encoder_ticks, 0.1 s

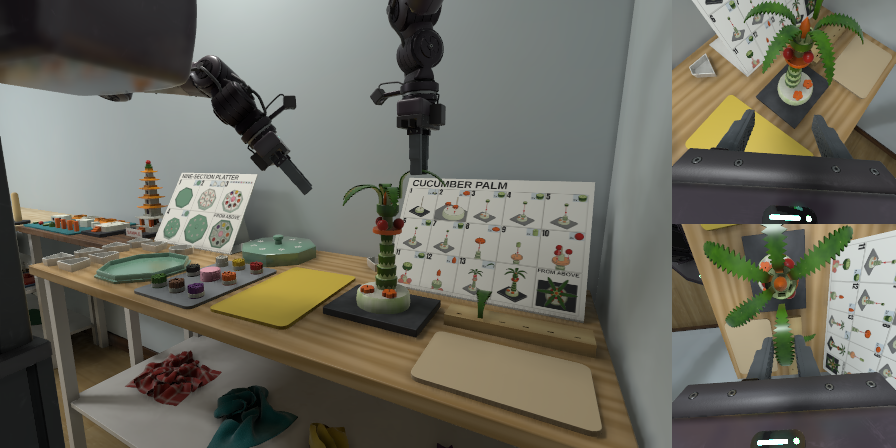R joints 121 61 -132 106 -75 9 -131, 449 -349 1078, -1 -3 -100, 99 -15 -1, 25. L joints 73 24 -95 113 -42 -32 -83, 405 -126 1043, 30 -57 -76, -89 -46 0, 70. Torso joints 871. Base. Camera -249 -471 1095, 91 38 -18, 39 -92 0
3427,2747,551,3255,1196,2149,561,25,2874,2322,969,3334,1566,1689,1099,70,871,0,0,2048

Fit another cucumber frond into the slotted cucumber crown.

3422,2744,555,3257,1200,2151,562,23,2874,2320,970,3335,1564,1688,1100,70,871,0,0,2048
